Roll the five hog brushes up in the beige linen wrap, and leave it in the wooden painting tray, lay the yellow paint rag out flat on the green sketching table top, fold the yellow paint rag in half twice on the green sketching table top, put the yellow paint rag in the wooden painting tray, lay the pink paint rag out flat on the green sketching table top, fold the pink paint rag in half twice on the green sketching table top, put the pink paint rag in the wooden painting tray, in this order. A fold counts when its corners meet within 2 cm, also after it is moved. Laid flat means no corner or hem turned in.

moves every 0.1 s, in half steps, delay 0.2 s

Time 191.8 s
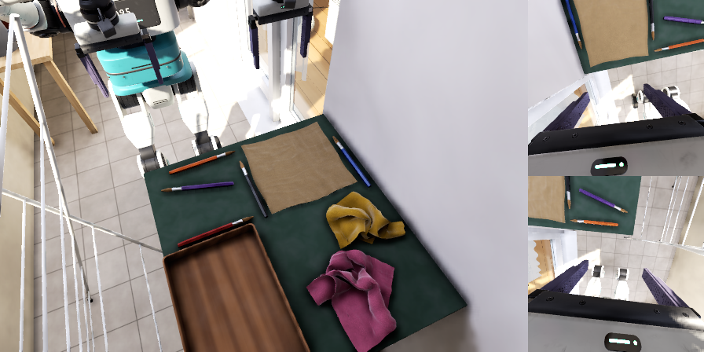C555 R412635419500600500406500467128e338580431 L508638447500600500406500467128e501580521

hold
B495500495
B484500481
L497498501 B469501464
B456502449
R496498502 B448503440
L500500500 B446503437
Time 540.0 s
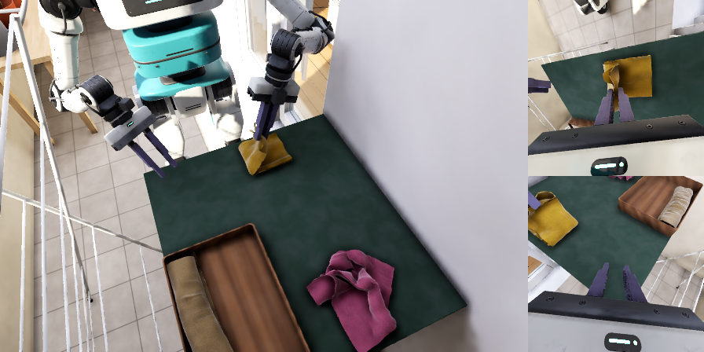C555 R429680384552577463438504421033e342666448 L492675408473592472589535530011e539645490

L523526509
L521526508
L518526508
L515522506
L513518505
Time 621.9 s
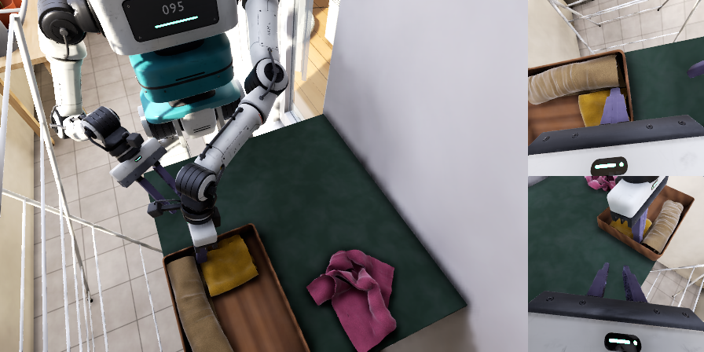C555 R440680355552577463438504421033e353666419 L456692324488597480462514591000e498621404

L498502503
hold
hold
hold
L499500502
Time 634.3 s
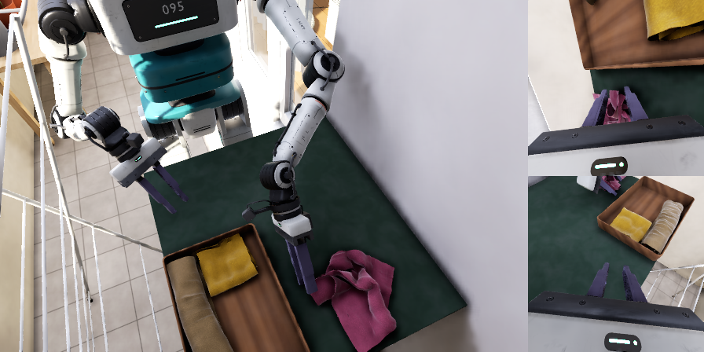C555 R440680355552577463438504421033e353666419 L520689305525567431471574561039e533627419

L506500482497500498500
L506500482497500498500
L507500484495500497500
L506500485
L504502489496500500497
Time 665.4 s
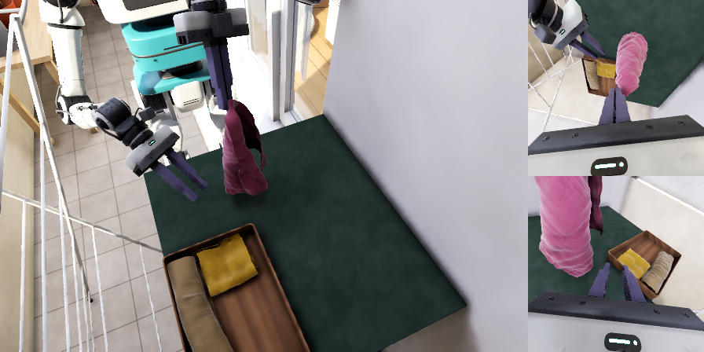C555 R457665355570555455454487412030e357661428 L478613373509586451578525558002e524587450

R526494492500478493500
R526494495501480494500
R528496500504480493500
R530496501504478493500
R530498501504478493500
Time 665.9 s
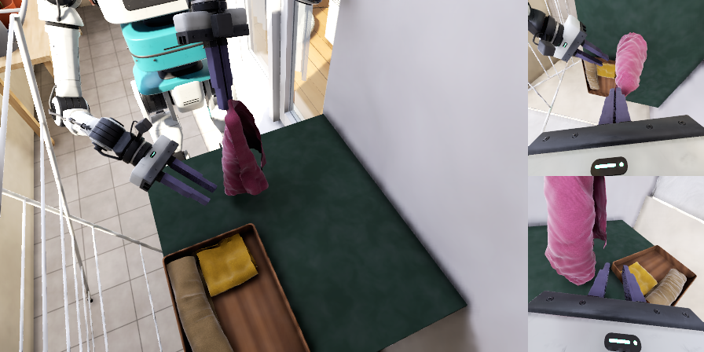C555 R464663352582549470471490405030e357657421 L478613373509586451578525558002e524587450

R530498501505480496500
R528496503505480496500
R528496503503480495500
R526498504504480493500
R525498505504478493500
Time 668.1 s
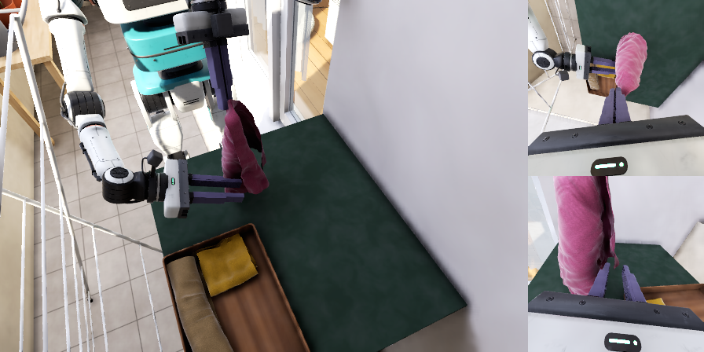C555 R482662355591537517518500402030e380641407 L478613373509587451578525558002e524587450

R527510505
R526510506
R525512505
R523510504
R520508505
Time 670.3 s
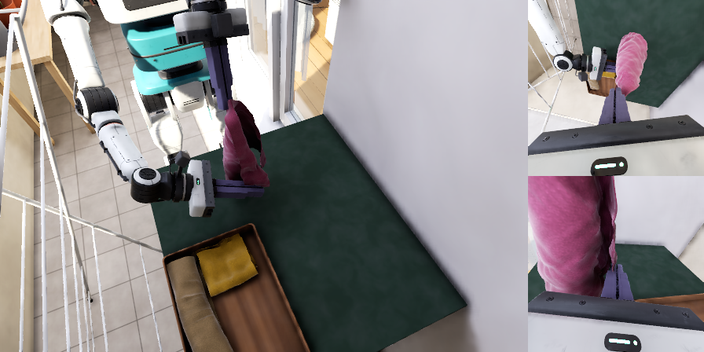C555 R494667358591538517518500402002e389639408 L478613373509586451578525558002e524587450

hold
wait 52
R495498497495506501500 L502502497500496500500
R490496494487512502500 L505504491497494501500
R485496494485514502500 L506504490496494500500
R484494493487514502500 L508504491496494500500
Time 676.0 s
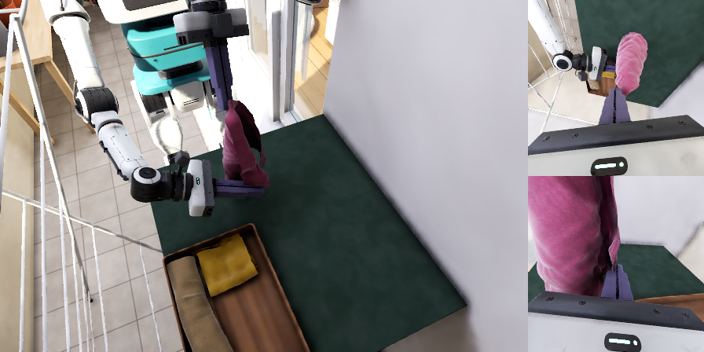C555 R494667358591538515517498401002e388641408 L478613373509587451577525559002e523587450

R484492493487514502500 L509504489497492501500
R482492492486514501500 L510506487497492501500
R480492490486512501500 L510506487496494500500
R481490493487512502500 L511506486496494500500
R482490492487514502500 L511506486496492502500
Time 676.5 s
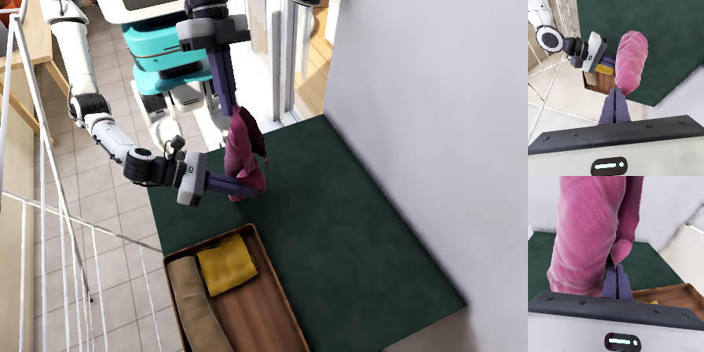C555 R489665356591541497503485401002e378649413 L480614370512585449572527563002e523588450

R482490492486514501500 L511506486496492502500
R480488490486514501500 L511506486496494500500
R482488492486512503500 L511508486496494500500
R483488490485512505500 L511508486497492501500
R484488488483512509500 L511508486497492501500
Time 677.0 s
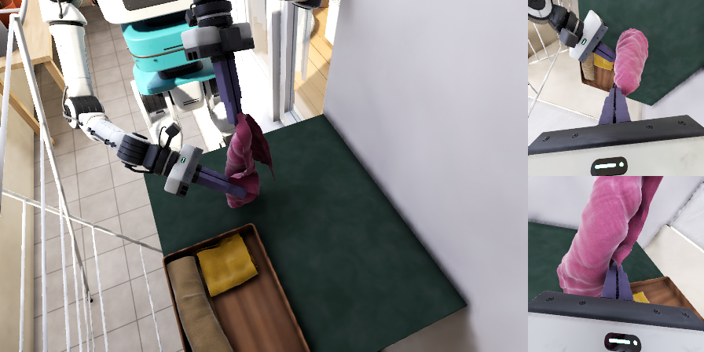C555 R484663354589541482492474404002e370653416 L483616366515583447568530566002e523590450

R481486489484512511500 L511506486497494501500
R481484489484512511500 L511506486496494500500
R483484490484510511500 L511506486496492500500
R483484490485510510500 L510506487496492502500
R481482489485512510500 L510504487496494502500
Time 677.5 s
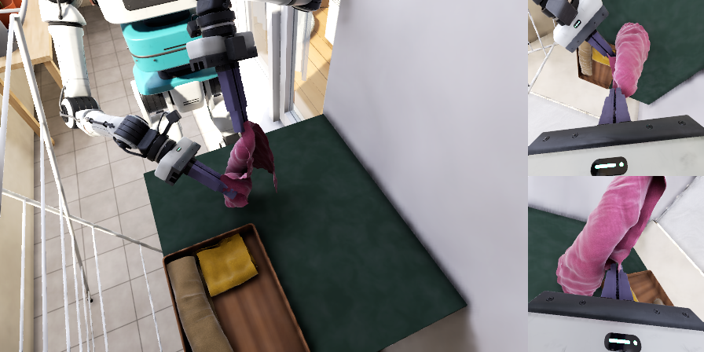C555 R479658350582544464483457411002e367654418 L486618362518582445563533570002e523591449

R483484490484512511500 L510504487496494500500
R486484492482510510500 L509506489496492500500
R486484492484510511500 L508506491497492501500
R487486490484512511500 L507504492497492501500
R489488491485512510500 L505502491497494501500
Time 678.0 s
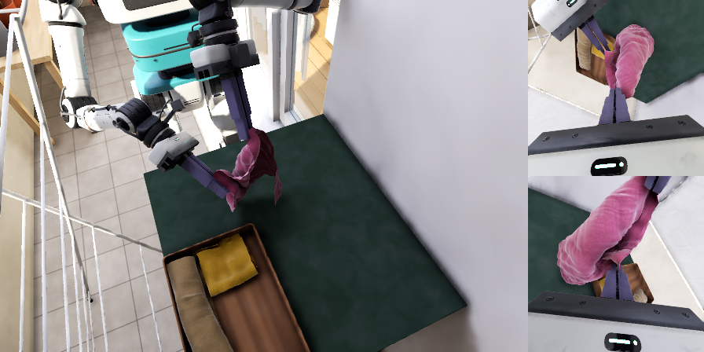C555 R474654348573545449480442421002e367655419 L489619358522580443558536573002e522592449

R493494496491506507500 L503502495497496501500
R498496499496502502500
R498500499
hold
hold
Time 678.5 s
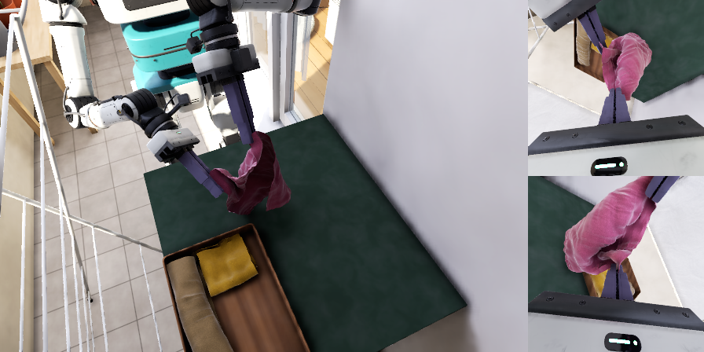C555 R472651346566544439479433429002e369656419 L490620357524579443554538575002e521593448

hold
hold
hold
hold
hold
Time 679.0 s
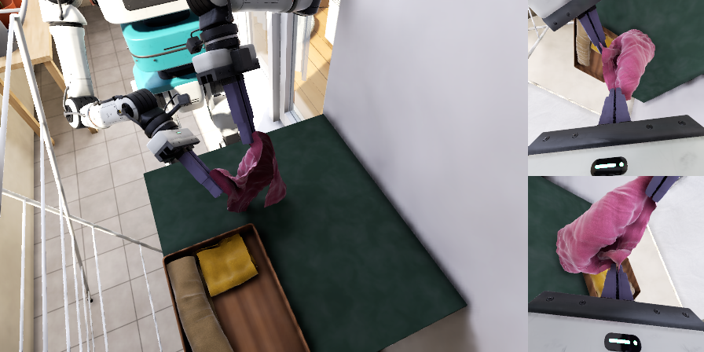C555 R471651346566544439479433429002e368656419 L490620357524579443554538575002e521593448

hold
hold
hold
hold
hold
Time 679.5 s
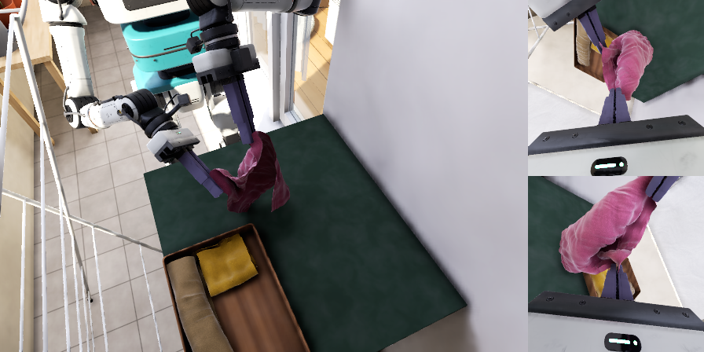C555 R471651346566544439479433429002e368656419 L490620357524579443554538575002e521593448

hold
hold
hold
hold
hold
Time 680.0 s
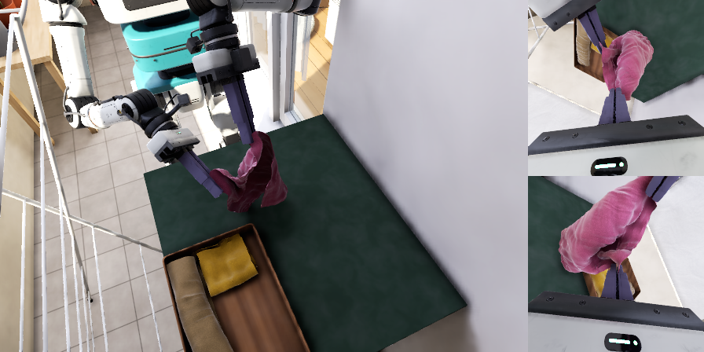C555 R471651346566544439479433429002e368656419 L490620357524579443554538575002e521593448

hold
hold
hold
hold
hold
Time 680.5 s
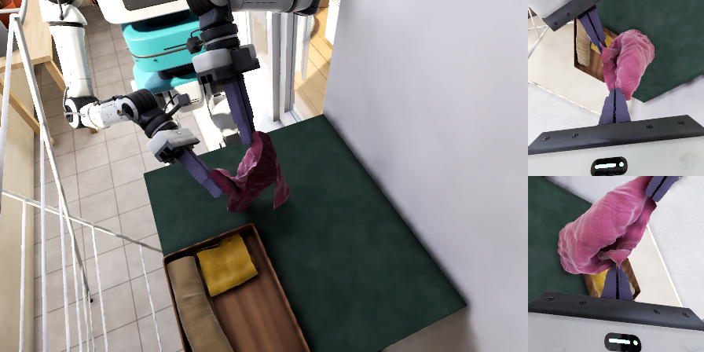C555 R471651346566544439479433429002e368656419 L490620357524579443554538575002e521593448

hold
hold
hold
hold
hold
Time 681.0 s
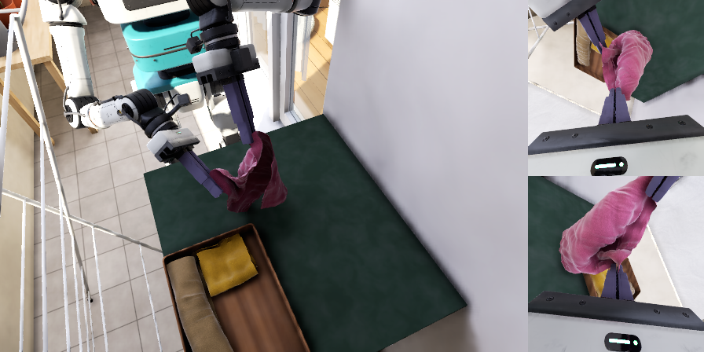C555 R471651346566544439479433429002e368656419 L490620357524579443554538575002e521593448

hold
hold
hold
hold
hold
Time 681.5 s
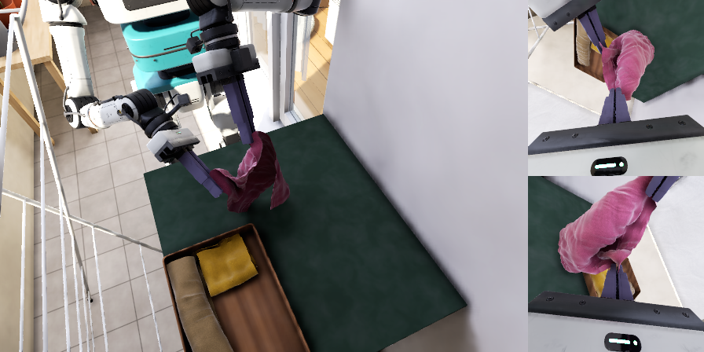C555 R471651346566544439479433429002e368656419 L490620357524579443554538575002e521593448

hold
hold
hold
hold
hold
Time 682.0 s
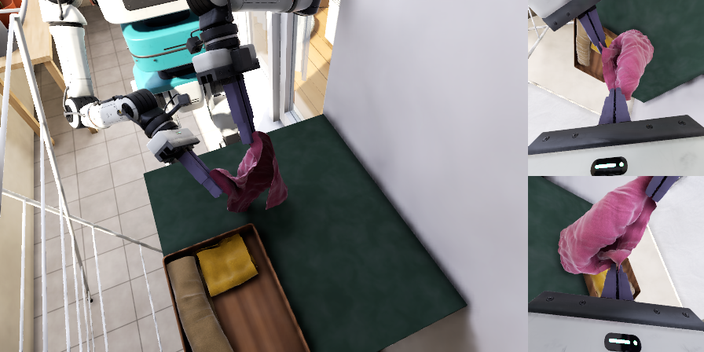C555 R471651346566544439479433429002e368656419 L490620357524579443554538575002e521593448

Re498500499 Le490528494
Le478554487
L500500500e470560484
Le464560486
Le459560487
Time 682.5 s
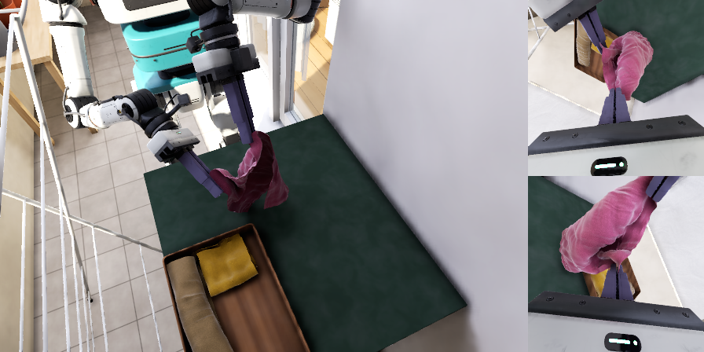C555 R471651346566544439479433429002e368656419 L490620357523579443554538575002e519599447

Le455556490
Le452550490
L501500498e448544490
Le444540492
Le447532494
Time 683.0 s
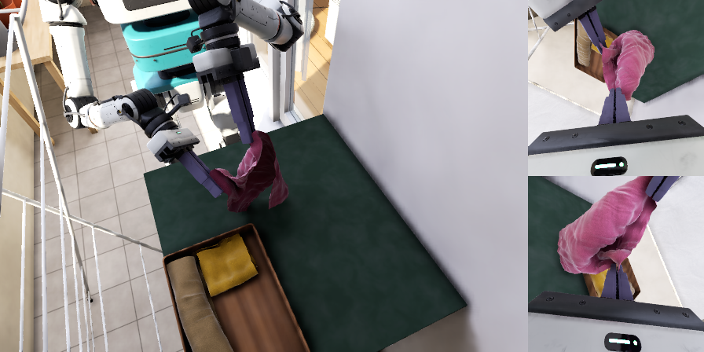C555 R471651346566544439479433429002e368656419 L490620357523579443555538575002e508614444

hold
hold
L502500501
hold
hold
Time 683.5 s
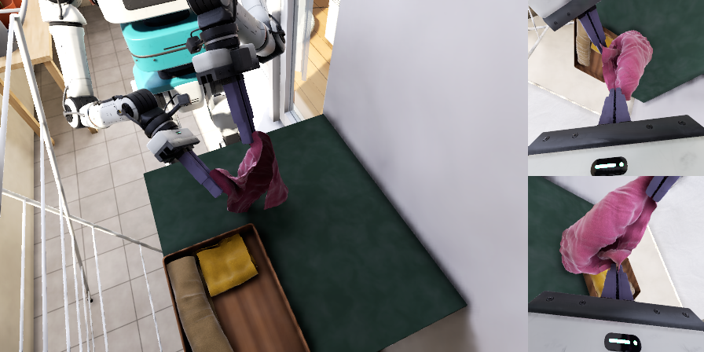C555 R471651346566544439479433429002e368656419 L490620357524579443555538575002e498620442

hold
R500490500495502504500 L509502501
R499480497489504510500 L520502505497498501500
R499472497487504513500 L528504507
R499470497487504513500 L531506507497498501500
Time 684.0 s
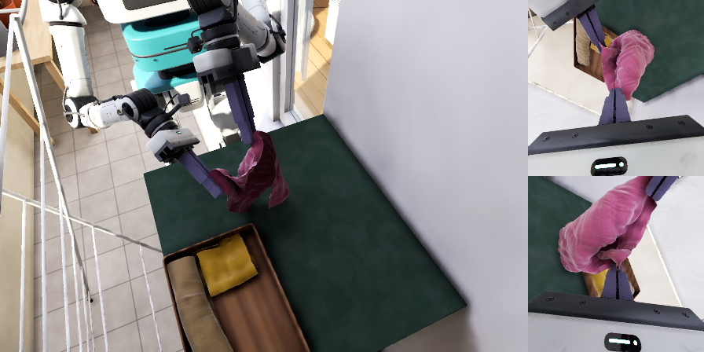C555 R471651346565544439479433429002e369655419 L491620357524579443555538575002e499621443

R499468497487506513500 L534504506497498501500e514516511
R498466496487506513500 L534506509497498501500
R499466497487506513500 L536506510498498499500
R499468497487504513500 L534504509497498498500
R499470497487504513500 L533504508
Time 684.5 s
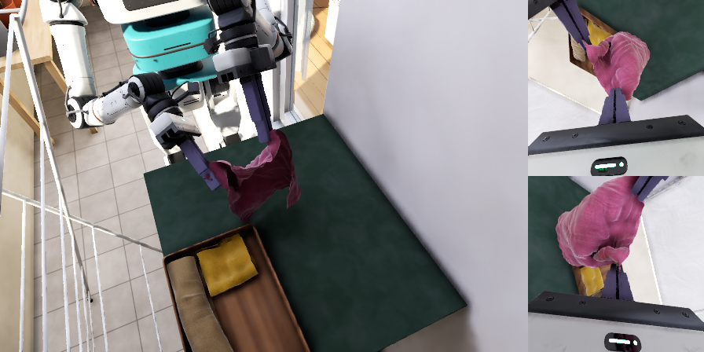C555 R471642345556544430485422439002e373652415 L500622359524577441553540575002e504625446

R499474497489506514500 L530504508497498501500
R499476497490504513500 L527502509497498501500
R501478498491502511500 L525502508497498501500
R501482498494502510500 L525504508
R503482499494502510500 L525504508
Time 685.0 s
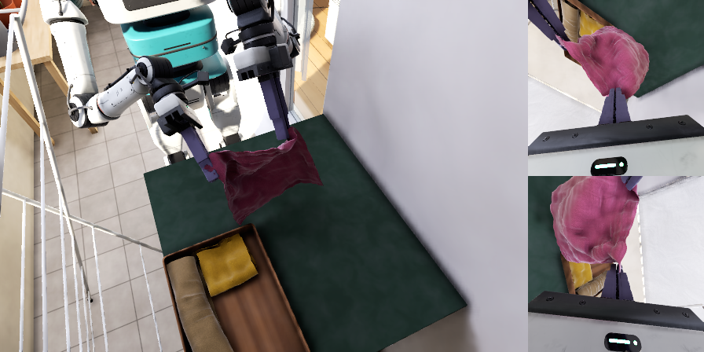C555 R471634344548542423494414449002e378648412 L508623361525575439552542574002e509628449

R503484499494502510500 L524502510497498501500
R503484499494502510500 L524500510
R504484500494502510500 L523502509
R504484498494502510500 L524502507
R502486497494502510500 L521502508497498501500
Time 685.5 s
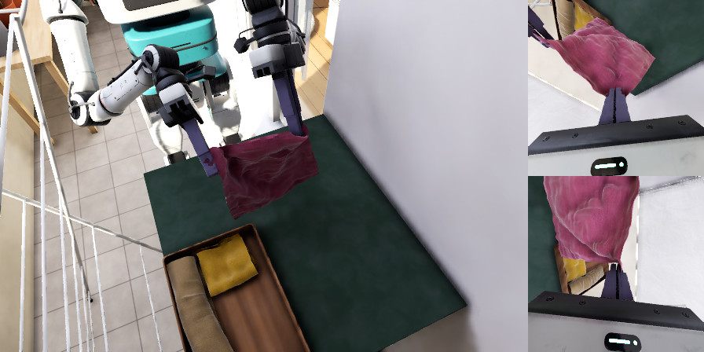C555 R471630344542542420501411454002e382644409 L515623364526574438551544574002e513630453

R503488499493502512500 L518502506
R502490501493502512500 L518502506497498501500
R501490498494502510500 L516500505
R499494497 L510500503
hold
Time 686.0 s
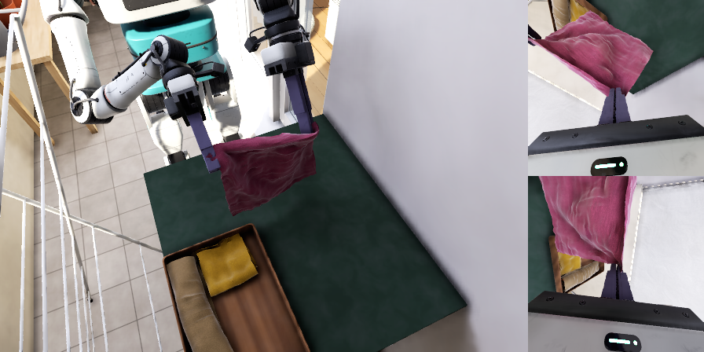C555 R472626344536541416510409460002e386640407 L520624366526573437550545574002e516631455

hold
hold
hold
hold
R500512500 L505514491498498499500
